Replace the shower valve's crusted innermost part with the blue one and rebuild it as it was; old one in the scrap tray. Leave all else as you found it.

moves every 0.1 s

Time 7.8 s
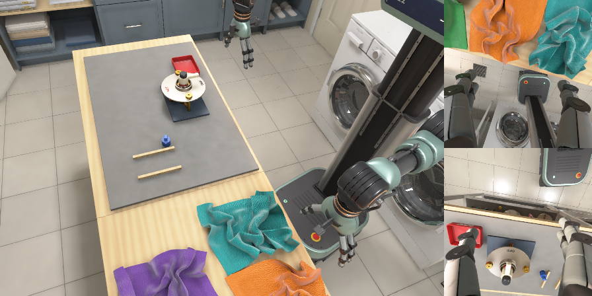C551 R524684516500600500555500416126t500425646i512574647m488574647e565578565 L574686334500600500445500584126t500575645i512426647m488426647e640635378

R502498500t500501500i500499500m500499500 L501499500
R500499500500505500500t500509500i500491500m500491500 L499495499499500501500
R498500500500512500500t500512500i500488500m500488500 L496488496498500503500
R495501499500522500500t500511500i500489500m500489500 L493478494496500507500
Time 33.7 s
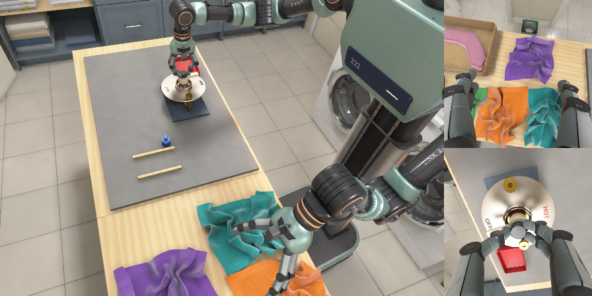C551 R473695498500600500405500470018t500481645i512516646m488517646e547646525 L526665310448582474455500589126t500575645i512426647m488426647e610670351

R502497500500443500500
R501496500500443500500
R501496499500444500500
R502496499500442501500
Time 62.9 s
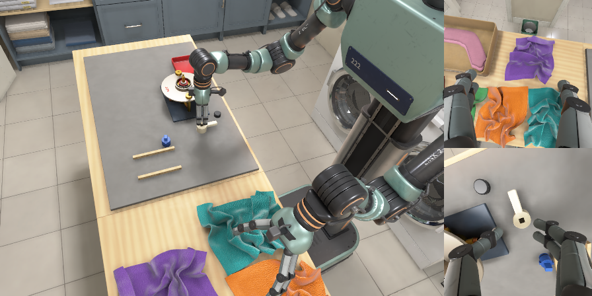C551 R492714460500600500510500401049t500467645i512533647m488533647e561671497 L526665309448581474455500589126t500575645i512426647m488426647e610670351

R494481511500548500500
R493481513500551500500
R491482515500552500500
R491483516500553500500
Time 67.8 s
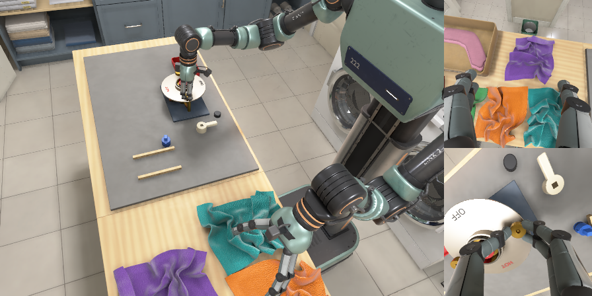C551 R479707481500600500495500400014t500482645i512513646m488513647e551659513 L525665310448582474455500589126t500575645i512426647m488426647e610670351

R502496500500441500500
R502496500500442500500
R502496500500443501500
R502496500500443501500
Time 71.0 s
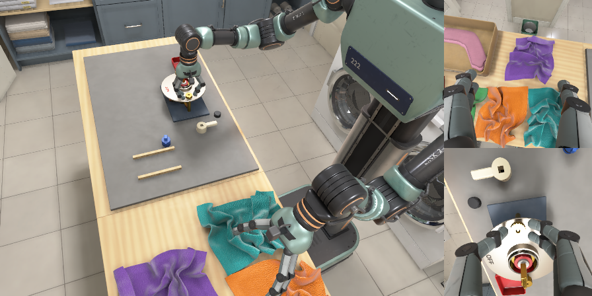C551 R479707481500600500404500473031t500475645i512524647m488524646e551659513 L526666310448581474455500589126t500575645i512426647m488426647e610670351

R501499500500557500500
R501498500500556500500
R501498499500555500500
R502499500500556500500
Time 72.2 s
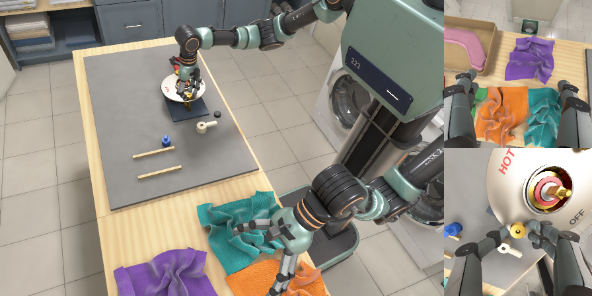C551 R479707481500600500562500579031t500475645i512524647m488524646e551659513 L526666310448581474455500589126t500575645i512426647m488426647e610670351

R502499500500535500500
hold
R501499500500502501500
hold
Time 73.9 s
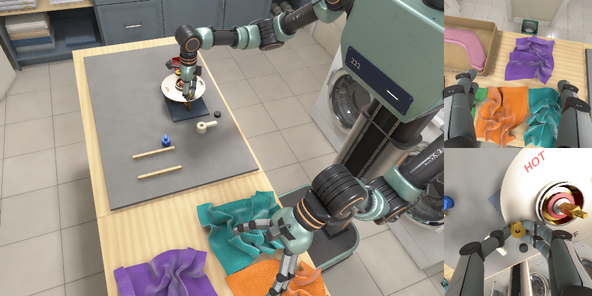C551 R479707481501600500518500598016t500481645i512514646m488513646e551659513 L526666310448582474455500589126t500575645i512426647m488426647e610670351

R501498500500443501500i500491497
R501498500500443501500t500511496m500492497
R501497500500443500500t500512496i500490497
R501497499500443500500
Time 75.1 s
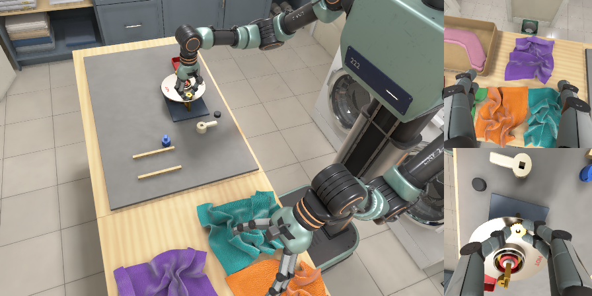C551 R479707481500600500428500430015t500482645i512514646m488513646e552659513 L525665310448582474455500589126t500575645i512426647m488426647e610670351

R502497499500443500500
R502497500500444500500
R502496500500443500500
R503496500501444500500
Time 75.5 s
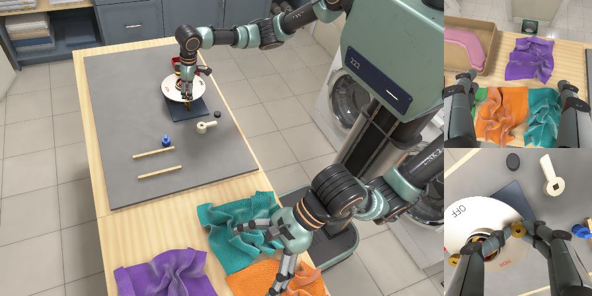C551 R479707481500600500501500400015t500482645i512514646m488513646e552659514 L526666310448582474455500589126t500575645i512426647m488426647e610670351

R503496500501443500500
R503496500500444500500
R502496500500444500500
R502496500500444500500
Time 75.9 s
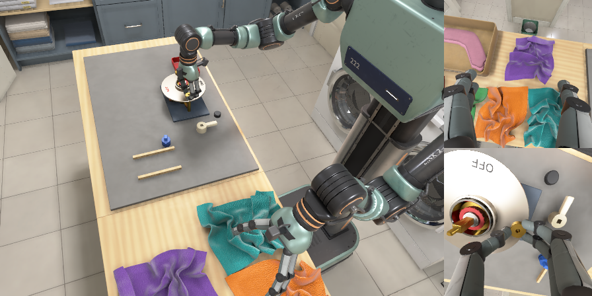C551 R479707481500600499565499424015t500482645i512514646m488513646e551659513 L525666310448582474455500589126t500575645i512426647m488426647e610670351

R502496500501443500500
R502496500500444501500
R502496501500444501500
R502496501500446500500
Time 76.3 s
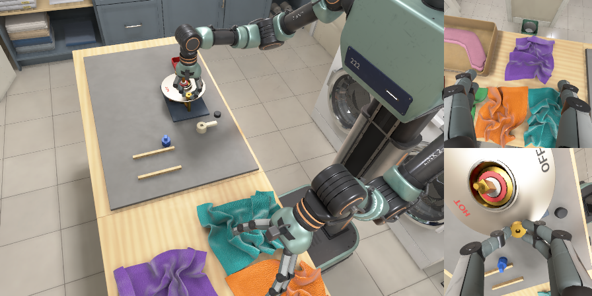C551 R479707481500600500600500504015t500481645i512514646m488513646e552659513 L526666310448582474455500589126t500575645i512426647m488426647e610670351

R502496501501465500500
hold
hold
hold
R502498501t500508497i500494498m500495498
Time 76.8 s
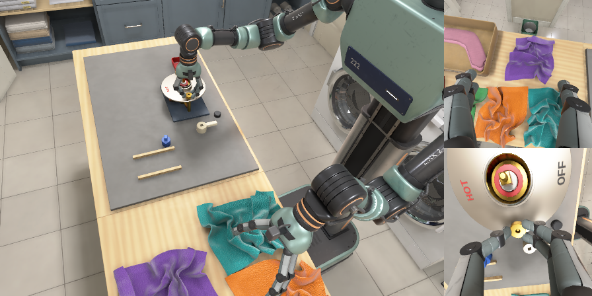C551 R479707481500600500597500525015t500481645i512514646m488513646e551659513 L526666310448582474455500589126t500575645i512426647m488426647e610670351

R502499500500504501500t500501500i500500501m500499500
R502499501500514500500t500498500i500502500m500502500
R501498501500525500500t500497500i500503500m500503500
R501498500500538500500t500497499i500504499m500504499
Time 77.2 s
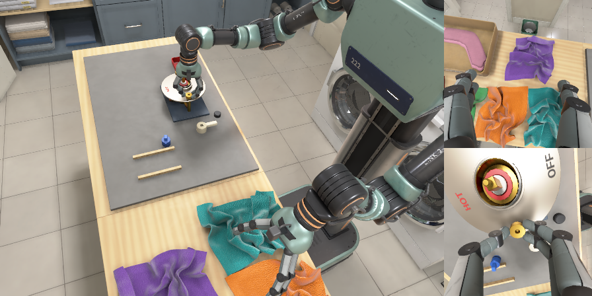C551 R479707481500600500600500501020t500478645i512516647m488516646e551659513 L526665310448581474455500589126t500575645i512426647m488426647e610670351

R501498500500549500500t500495500i500507500m500508500
R502498500500555500500i500506500m500508500
R501498500500557500500t500499500i500505500m500506500
R501498500500555500500
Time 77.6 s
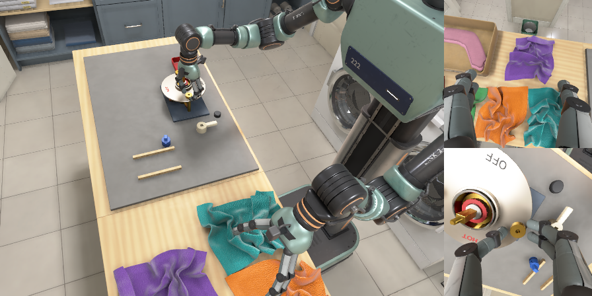C551 R479706481500600500572500431031t500475645i512522646m488523646e551659513 L526666310448582474455500589126t500575645i512426647m488426647e610670351

R501499500500556500500t500501500m500501500
R502499500500557500500
R502499499500556500500
R501498499500556500500
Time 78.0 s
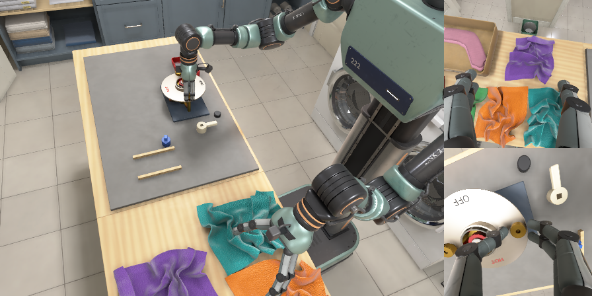C551 R479706481500600500500500400031t500475645i512523646m488523646e551659513 L526665310448581474455500589126t500575645i512426647m488426647e610670351

R501498500500556500500
R501499500500556500500
R502499500500556500500
R502499500500556500500
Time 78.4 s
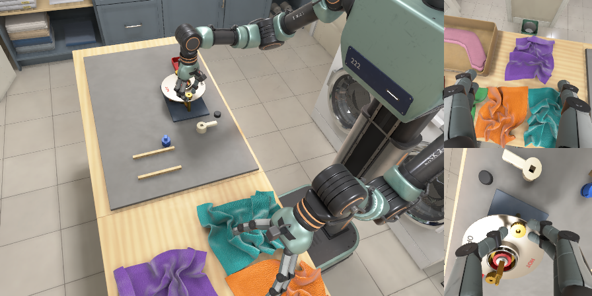C551 R479706481500600500428500430031t500475645i512523646m488523646e551659513 L526665310448581474455500589126t500575645i512426647m488426647e610670351

R501498500500556500500
R501499500500557500500
R501499500500556500500
R502499500500555500500
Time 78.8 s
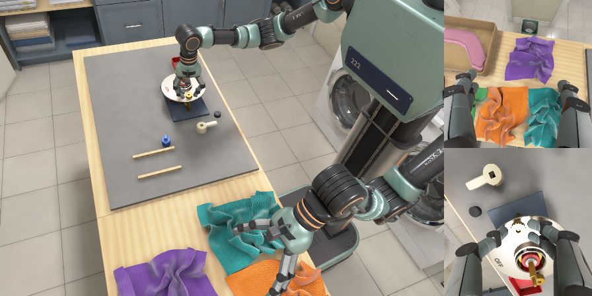C551 R479706481500600500400500503031t500475645i512523646m488523646e551659513 L526665310448581474455500589126t500575645i512426647m488426647e610670351

R501498500500556500500
R501498500501557500500
R501498500501557500500
R502499499500556500500
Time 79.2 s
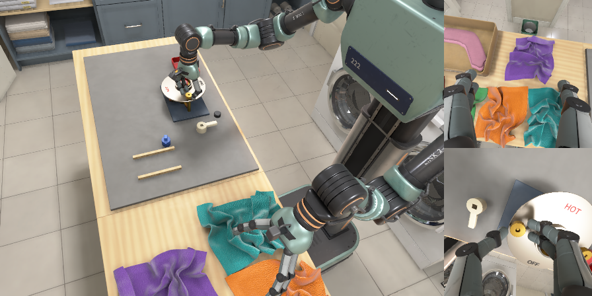C551 R479706481500600500433500574031t500475645i512523646m488523646e551659513 L526665310448581474455500589126t500575645i512426647m488426647e610670351

R502499499500556501500
R501499500500557500500
R501499500500556500500
R501500500500555500500
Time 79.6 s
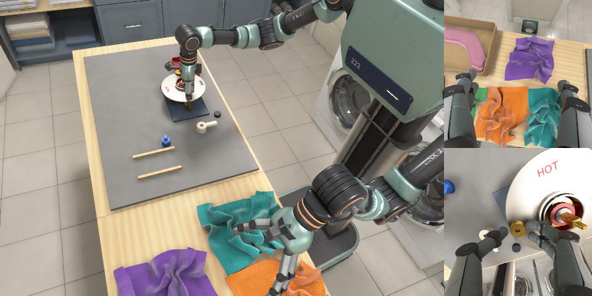C551 R479706481500600500497500600031t500475645i512523646m488523646e551659513 L526665310448581474455500589126t500575645i512426647m488426647e610670351

R502500500500556500500
R502500500500556500500
R501499500500553500500
R501499500500534500500
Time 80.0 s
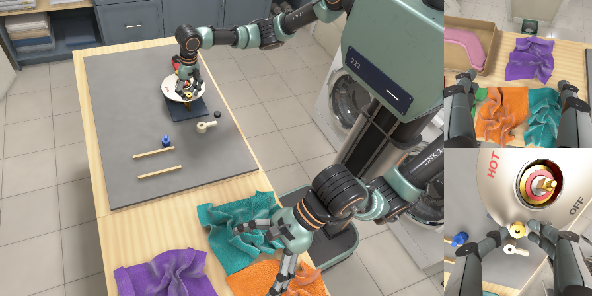C551 R479707481500600500574500568031t500475645i512523646m488523646e551659513 L526665310448581474455500589126t500575645i512426647m488426647e610670351

hold
hold
hold
Rt500505500i500496500m500496500
R501499500501499501500
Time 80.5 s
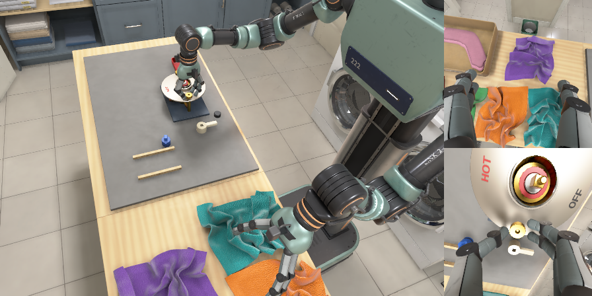C551 R479707481500600500577500564027t500478645i512522646m488522646e551659513 L526665310448581474455500589126t500575645i512426647m488426647e610670351

Ri500496500m500496500
R501499499500498500500t500499500i500496500m500496500
R502499499500497500500t500499500i500496500m500496500
R502499500500495500500i500496500m500496500
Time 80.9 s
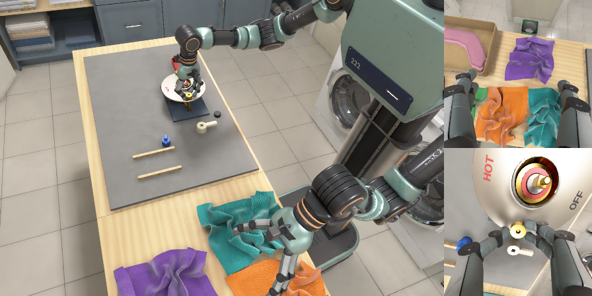C551 R479707481500600500574500567022t500478645i512517646m488517646e551659513 L526666310448582474455500589126t500575645i512426647m488426647e610670351

R502499500500489500500i500496500m500496500
R501498500500481500500i500496500m500496500
R501498499500466500500i500495500m500496500
R501498499500452500500i500501500m500496500
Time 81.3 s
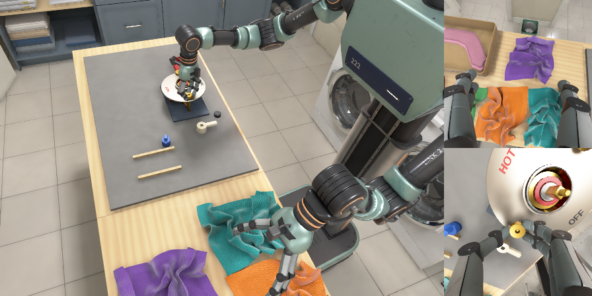C551 R479707481500600500545500589019t500478645i512515647m488514647e551659513 L526665310448581474455500589126t500575645i512426647m488426647e610670351

R501498500500446500500t500506499i500496499m500497499
R500498500500444500500t500512496i500491496m500493497
R500498500500444500500t500517494i500487495m500489495
R501498500500443500500t500510496i500491497m500493497
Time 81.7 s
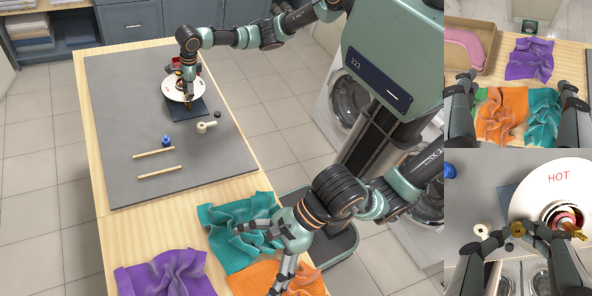C551 R479707481500600500468500595016t500481645i512514646m488513646e551659513 L526666310448582474455500589126t500575645i512426647m488426647e610670351

R501498499500443500500t500511496i500491497m500492497
R501498499500444500500t500509497i500492497m500493497
R501497499499443500500
R501497499499443500500t500511496i500490497m500492497
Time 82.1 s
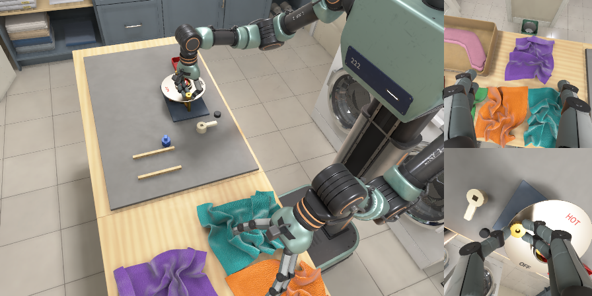C551 R479707481500600500409500542016t500481645i512514647m488513646e551659513 L526665310448581474455500589126t500575645i512426647m488426647e610670351

R501498499500442500500t500512495i500489496m500490496
R502497499500444500500t500514494i500488495m500489495
R502497499500443500500t500512495i500490496m500491496
R502497499500443500500t500510496i500491496m500492497
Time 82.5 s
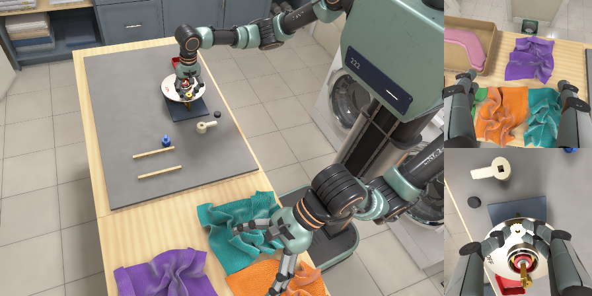C551 R479707481500600500407500464015t500481645i512514647m488513646e551659513 L525666310448582474455500589126t500575645i512426647m488426647e610670351

R502497499500444500500t500511496i500490496
R502497499500443500500t500513495i500489495m500490496
R502497499500444500500t500514494
R502497500500444500500
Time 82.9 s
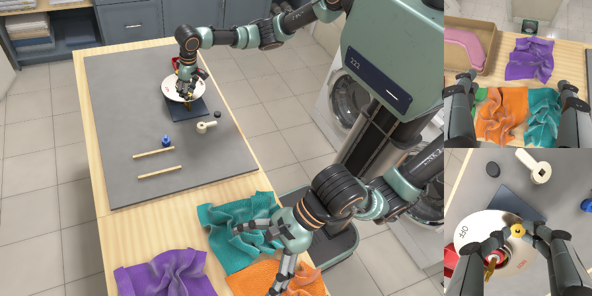C551 R479707481500600500461500408015t500481645i512514646m488513646e551659513 L526666310448582474455500589126t500575645i512426647m488426647e610670351

R503497500500443500500
R503496500500443500500
R502496500500444500500
R502496500500443500500
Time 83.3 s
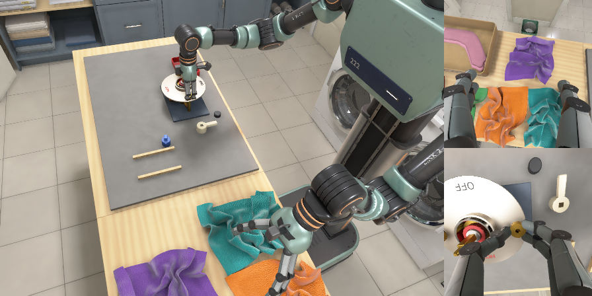C551 R479707481501600500539499408015t500481645i512514646m488513646e551659513 L525666310448582474455500589126t500575645i512426647m488426647e610670351

R502496500501443501500
R502496500501443501500
R502496500500443500500
R502496501500444500500
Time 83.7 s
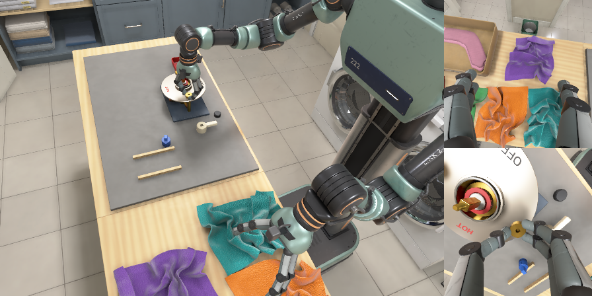C551 R479707481501600500594500465015t500481645i512514646m488513646e551659513 L526666310448582474455500589126t500575645i512426647m488426647e610670351

R502496501500443500500
R502496501500447501500
R501496501500465501500
hold
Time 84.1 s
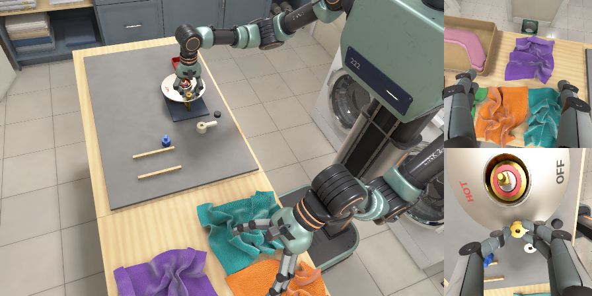C551 R479706481500600500597500523015t500481645i512514646m488513646e552659514 L526666310448582474455500589126t500575645i512426647m488426647e610670351

hold
R501496500501500500500
hold
hold
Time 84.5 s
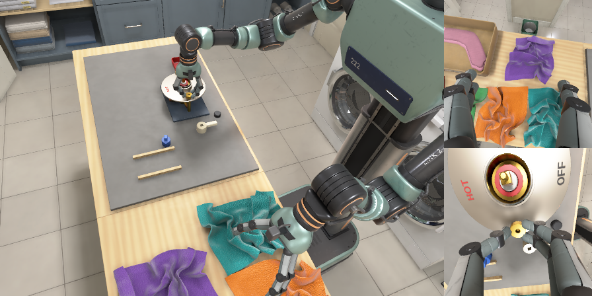C551 R479706481500600500597500526015t500481645i512514646m488513646e551659513 L526666310448582474455500589126t500575645i512426647m488426647e610670351

R501498501500502501500t500510497i500491497m500492497
R501499501500504501500t500503499i500497499m500497499
R501499501500513500500t500499500i500501500m500501500
R501499501500524500500t500498500i500502500m500502500
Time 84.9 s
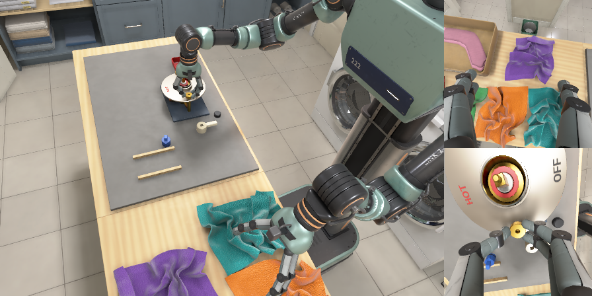C551 R479706481500600500599500513018t500480645i512515646m488514647e551659513 L526665310448581474455500589126t500575645i512426647m488426647e610670351

R501499500500539500500t500497500i500504500m500503500
R501498500500550500500t500496500i500505500m500503500
R502498499500554500500t500495500i500508500m500508500
R502498499500555501500t500497500
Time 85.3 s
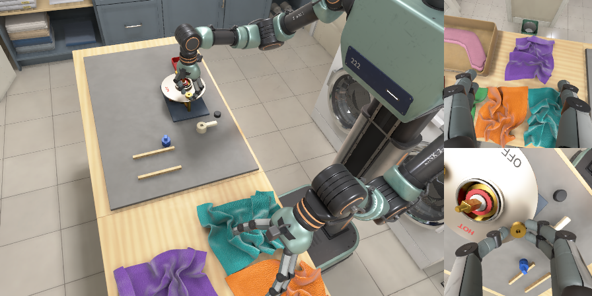C551 R479706481500600500584500446028t500475645i512521646m488520647e551659513 L526666310448582474455500589126t500575645i512426647m488426647e610670351

R502498500500556501500t500500501i500504500m500505500
R501498500500556500500t500501500
R501499500499557500500
R501499500500557500500
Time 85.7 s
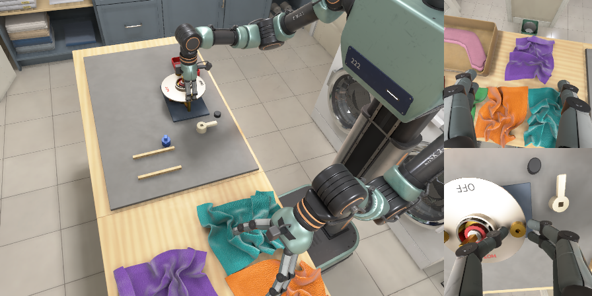C551 R479706481500600500520500402030t500476645i512523647m488523647e551659513 L526666310448581474455500589126t500575645i512426647m488426647e610670351

R502499500500556500500
R501498500500556500500
R501499500500555501500
R501499500500555500500
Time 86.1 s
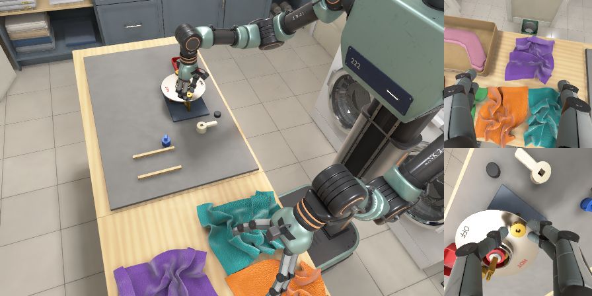C551 R479706481500600500451500413030t500476645i512523647m488523647e551659513 L526665310448581474455500589126t500575645i512426647m488426647e610670351

R502499500500555500500
R502498500500557500500
R501498500500557501500
R501498500500557501500
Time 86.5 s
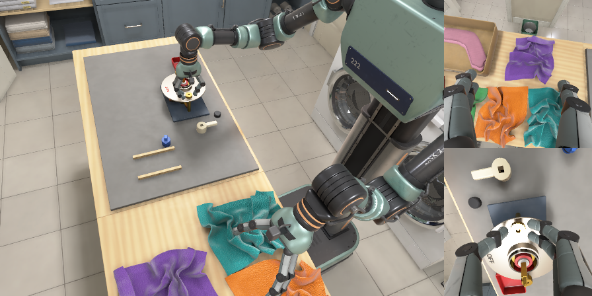C551 R479706481500600500403500474030t500476645i512523647m488523647e551659513 L526666310448581474455500589126t500575645i512426647m488426647e610670351

R501499500500556500500
R502499500500556500500
R501499499500556500500
R501499499500557500500
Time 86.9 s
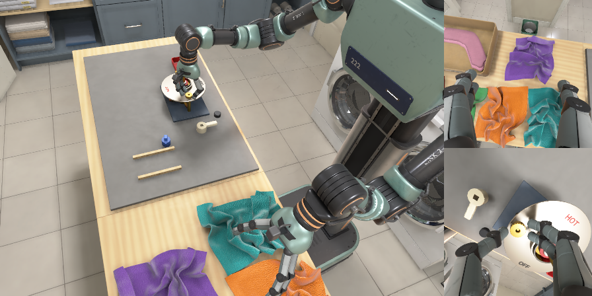C551 R479706481500600500414500551030t500476645i512523647m488523647e551659513 L526665310448581474455500589126t500575645i512426647m488426647e610670351

R501499500500557500500
R502498500500557501500
R502499500500556501500
R502499500500557500500
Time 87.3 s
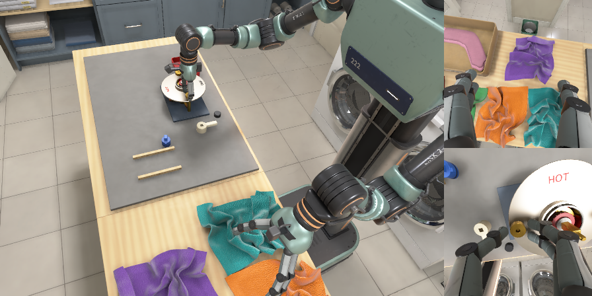C551 R479706481500600500476500597030t500476645i512523647m488523647e551659513 L526665310448581474455500589126t500575645i512426647m488426647e610670351

R501500500500557500500
R501499500500556500500
R501500500500557500500
R501500500500553500500
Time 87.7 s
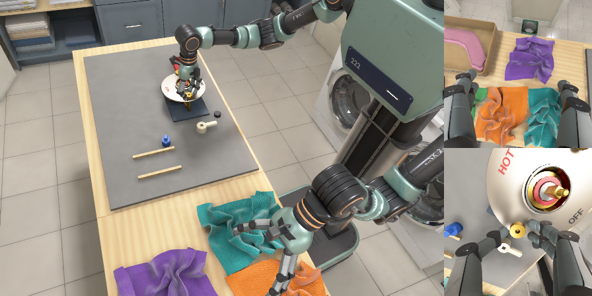C551 R479707481500600500554500584030t500476645i512523647m488523647e551659513 L526666310448582474455500589126t500575645i512426647m488426647e610670351

R501499499500534501500
R502498500500513501500
R502499500
hold
Rt500503500i500496500m500495500
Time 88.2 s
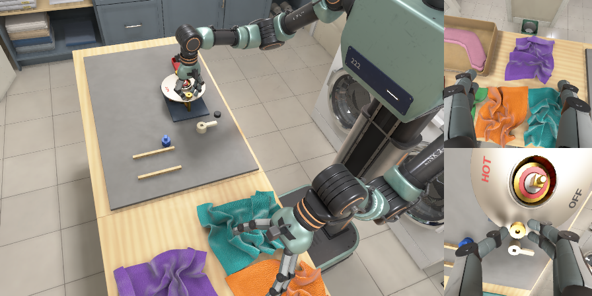C551 R479707481500600500577500564030t500476645i512523647m488523647e552659513 L526665310448581474455500589126t500575645i512426647m488426647e610670351

Rt500504500i500495500
R501498500500499500500t500504500m500495500
R501498500500498500500t500504500i500495500m500495500
Rt500504500i500495500m500495500
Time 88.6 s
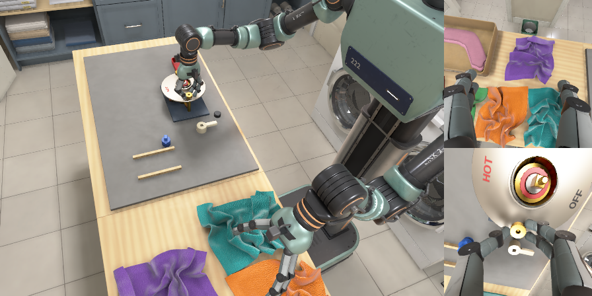C551 R479707481500600500576500565022t500480645i512518647m488518647e551659513 L526665310448582474455500589126t500575645i512426647m488426647e610670351

R501499500500498500500t500499500i500495500m500495500
R502499500500495500500t500499500i500498500m500494500
R502499500500489500500t500504499i500498499m500497499
R501499500500481500500t500511496i500494497m500494497
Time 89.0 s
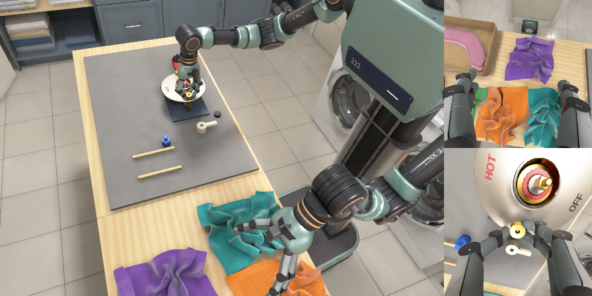C551 R479707481500600500570500571019t500479645i512516647m488514647e551659513 L526665310448581474455500589126t500575645i512426647m488426647e610670351

R501498499500466500500t500517494i500490496m500491496
R501498500500452500500t500512496i500493498m500493497
R501498500500445500500
R501498500500445500500i500493498
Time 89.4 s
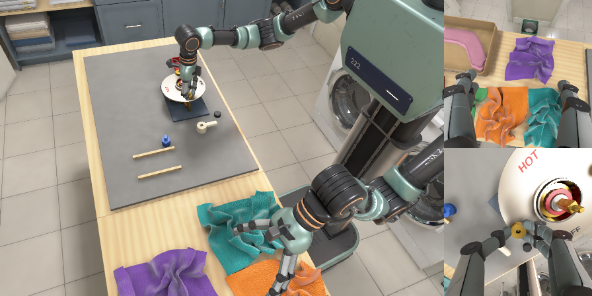C551 R479707481500600500517500598015t500482645i512515646m488514646e551659513 L526666309448582474455500589126t500575645i512426647m488426647e610670351

R501498500500443500500
R501498500500444500500
R501498500500442501500
R501497500500443501500
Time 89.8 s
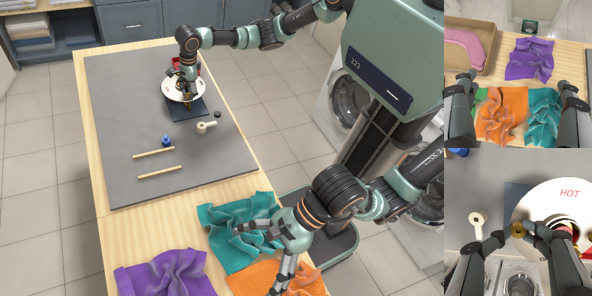C551 R479707481500600500441500581015t500482645i512514646m488514646e551659513 L526666310448582474455500589126t500575645i512426647m488426647e610670351

R501497500500444500500t500512495i500492497m500492496
R501497500500443500500t500513495i500491497m500491496
R501497500500443500500t500515494i500490496m500489496
R501497500500442500500
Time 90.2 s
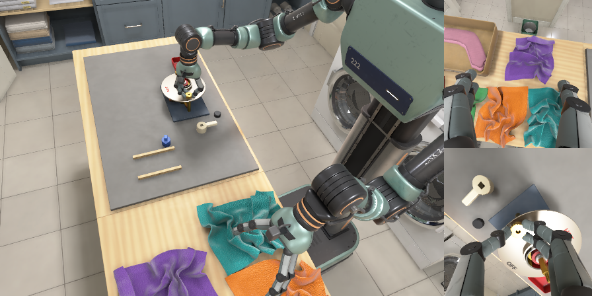C551 R479707481500600500401500514015t500482645i512514646m488514646e551659513 L526666310448582474455500589126t500575645i512426647m488426647e610670351

R501497500500443500500t500516494i500489496m500489496
R501497500500444500500
R501497500500444500500
R501497499500444500500
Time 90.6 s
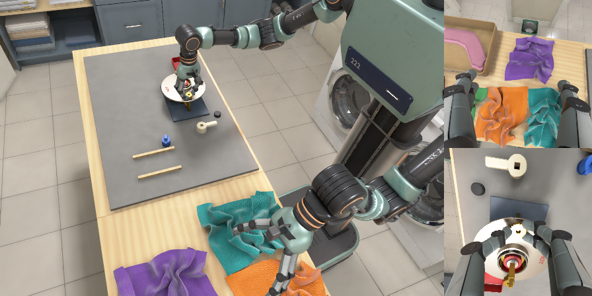C551 R479707481500600500422500438015t500482645i512514646m488514646e551659513 L526665310448581474455500589126t500575645i512426647m488426647e610670351

R501497499500443500500
R501497499500444500500
R501497499500444500500
R501496499500443500500
